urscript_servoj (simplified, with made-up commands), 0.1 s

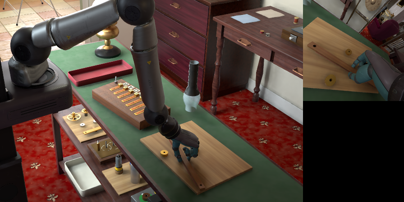R joints 47 65 6 106 -28 -26 -1, 452 -265 25, -1 0 -100, 96 -28 -1, 7, tips 15 31 124, 15 62 126, 6 43 74, -10 40 66, -22 39 59. Torso joints 814. Base. Camera -311 -1161 940, 49 71 -51, 83 -56 2
servoj([0.8202, 1.1329, 0.1048, 1.8502, -0.4859, -0.4559, -0.0188])
rq_move(237)
set_thumb([0.015, 0.031, 0.124])
set_index([0.015, 0.062, 0.126])
set_middle([0.006, 0.043, 0.074])
set_ring([-0.010, 0.040, 0.066])
set_little([-0.022, 0.039, 0.059])
set_torso([0.814])
set_base([0.000, 0.000, 0.0000])

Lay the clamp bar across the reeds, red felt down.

servoj([0.8256, 1.1029, 0.1112, 1.8670, -0.4913, -0.4414, -0.0132])
rq_move(255)
set_thumb([0.016, 0.044, 0.120])
set_index([0.017, 0.049, 0.121])
set_middle([0.006, 0.043, 0.071])
set_ring([-0.010, 0.040, 0.063])
set_little([-0.021, 0.039, 0.056])
